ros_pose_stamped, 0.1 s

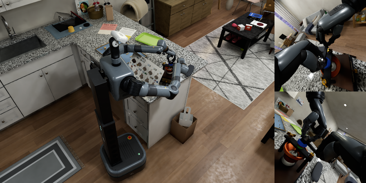R 708 109 213, 29 49 -82, 42 71 57, 0, tips 17 37 123, 24 48 123, 6 57 125, -14 43 56. L 668 179 220, 0 0 -100, -96 29 0, 15, tips 20 -30 123, 25 -63 124, 6 -60 124, -13 -41 58. Base. Camera -354 -1154 1494, 31 63 -71, 89 -46 -2
right_pose: {position: {x: 0.7084, y: 0.1093, z: 0.2126}, orientation: {x: 0.251, y: 0.921, z: 0.287, w: 0.080}}
right_gripper: {position: 0.0000}
right_thumb: {thumb_x: 0.0174, thumb_y: 0.0365, thumb_z: 0.1230}
right_index: {index_x: 0.0236, index_y: 0.0484, index_z: 0.1229}
right_middle: {middle_x: 0.0056, middle_y: 0.0570, middle_z: 0.1251}
right_ring: {ring_x: -0.0135, ring_y: 0.0426, ring_z: 0.0564}
left_pose: {position: {x: 0.6677, y: 0.1785, z: 0.2201}, orientation: {x: -0.594, y: 0.804, z: 0.000, w: 0.002}}
left_gripper: {position: 0.0150}
left_thumb: {thumb_x: 0.0198, thumb_y: -0.0303, thumb_z: 0.1231}
left_index: {index_x: 0.0250, index_y: -0.0634, index_z: 0.1244}
left_middle: {middle_x: 0.0056, middle_y: -0.0604, middle_z: 0.1241}
left_ring: {ring_x: -0.0133, ring_y: -0.0408, ring_z: 0.0577}
base: {forward: 0.0000, left: 0.0000, turn_left: 0.000}

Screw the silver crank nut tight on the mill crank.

right_pose: {position: {x: 0.7099, y: 0.1089, z: 0.2100}, orientation: {x: 0.252, y: 0.920, z: 0.289, w: 0.081}}
right_thumb: {thumb_x: 0.0188, thumb_y: 0.0459, thumb_z: 0.1201}
right_index: {index_x: 0.0237, index_y: 0.0464, index_z: 0.1221}
right_middle: {middle_x: 0.0056, middle_y: 0.0433, middle_z: 0.1175}
right_ring: {ring_x: -0.0134, ring_y: 0.0426, ring_z: 0.0563}
left_pose: {position: {x: 0.6692, y: 0.1769, z: 0.2207}, orientation: {x: -0.594, y: 0.804, z: 0.000, w: 0.001}}
left_gripper: {position: 0.0169}
left_thumb: {thumb_x: 0.0195, thumb_y: -0.0299, thumb_z: 0.1230}
left_index: {index_x: 0.0250, index_y: -0.0640, index_z: 0.1243}
left_middle: {middle_x: 0.0056, middle_y: -0.0624, middle_z: 0.1241}
left_ring: {ring_x: -0.0134, ring_y: -0.0399, ring_z: 0.0586}
